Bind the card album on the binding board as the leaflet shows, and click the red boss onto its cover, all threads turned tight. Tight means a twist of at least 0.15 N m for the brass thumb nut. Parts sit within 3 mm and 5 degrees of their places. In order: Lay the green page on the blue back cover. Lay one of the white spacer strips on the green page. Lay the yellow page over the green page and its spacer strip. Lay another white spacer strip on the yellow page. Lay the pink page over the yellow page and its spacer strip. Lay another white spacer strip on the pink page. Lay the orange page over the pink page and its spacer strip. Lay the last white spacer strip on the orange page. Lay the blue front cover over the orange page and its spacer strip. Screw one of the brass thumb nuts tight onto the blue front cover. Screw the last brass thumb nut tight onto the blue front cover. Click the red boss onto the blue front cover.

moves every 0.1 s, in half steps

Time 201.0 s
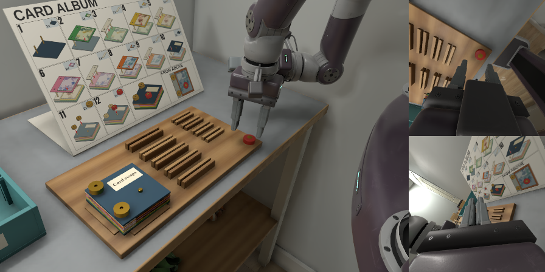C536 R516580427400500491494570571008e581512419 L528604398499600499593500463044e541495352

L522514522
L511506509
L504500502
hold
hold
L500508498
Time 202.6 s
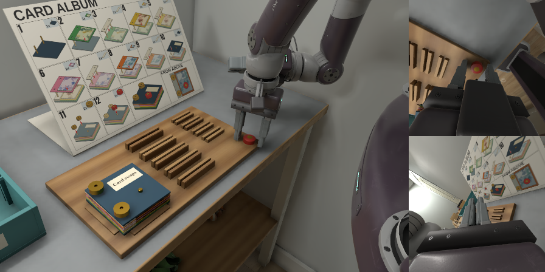C536 R516580427400500491494570571008e581512419 L530612400500600499593500463039e541502357

L500498498500500500461
hold
hold
hold
L500486496
L498472494
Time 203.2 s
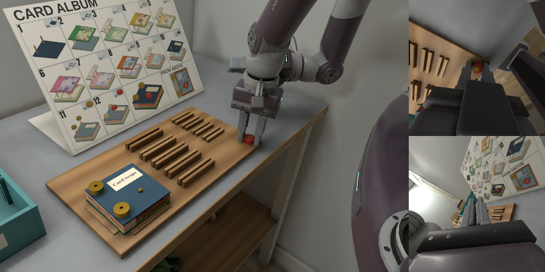C536 R516580427400500491494570571008e581512419 L530611400500600499593500463026e541501356

L487452485
L470438472
L444448449
L421470429
L410486421
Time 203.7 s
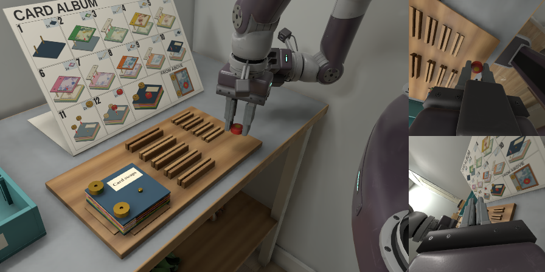C536 R516580427400500491494570571008e581512419 L519600390500600500593500463026e536491347

L406492418
L406494416
L408496416
L416498423
L423500430
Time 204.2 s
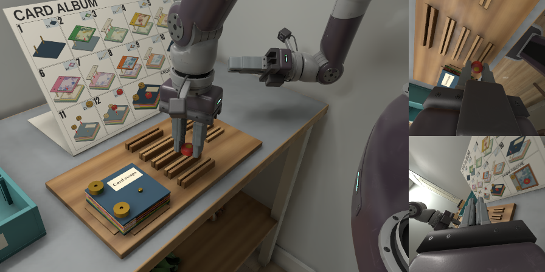C536 R516580427400500491494570571008e581512419 L494598369501600500593499463026e523488335

L429502436
L434504443
L450502454
L467502467
L483500483
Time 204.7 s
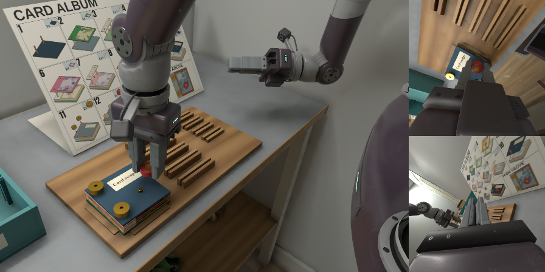C536 R516580427400500491494570571008e581512419 L479599356500600500593500463026e515489328

hold
hold
hold
hold
L497504488
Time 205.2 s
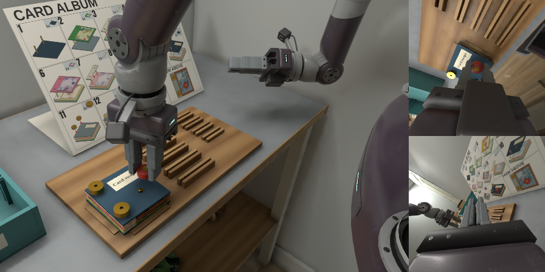C536 R516580427400500491494570571008e581512419 L478599355500600500593500463026e514489328

L494508479
L494512475
L496514480
L497512486
L498510494
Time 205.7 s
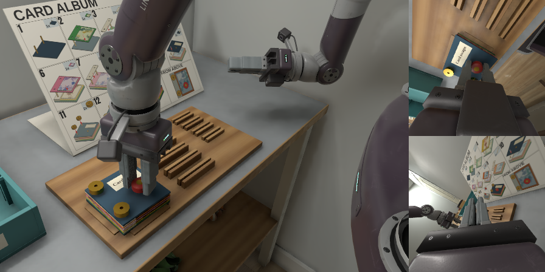C536 R516580427400500491494570571008e581512419 L477603351500600500593500463026e512490326

hold
hold
L502498500500502500500
hold
hold
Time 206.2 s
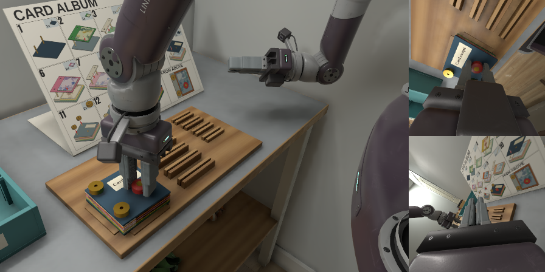C536 R516580427400500491494570571008e581512419 L477604351500600500593500462026e512491326

L502502498
L502506498
L502506498
L502506498
L502508498
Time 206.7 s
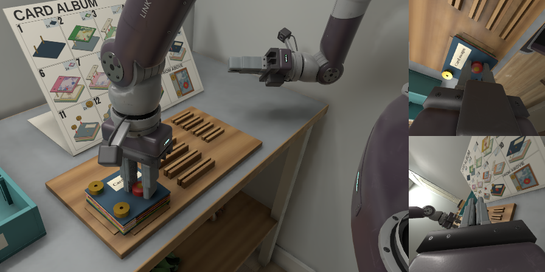C536 R516580427400500491494570571008e581512419 L477605351500600500593500462026e511492327

L502512498
L502516498
L502520498
L502524498
L502526498
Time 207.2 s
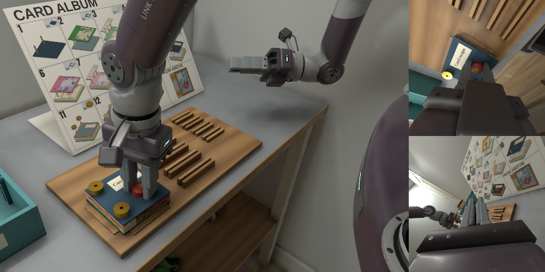C536 R516579427400500491494570571008e581512419 L477605351499600500593501462026e511492327

hold
L502526498
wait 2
L502514498
L502504498
L502498498
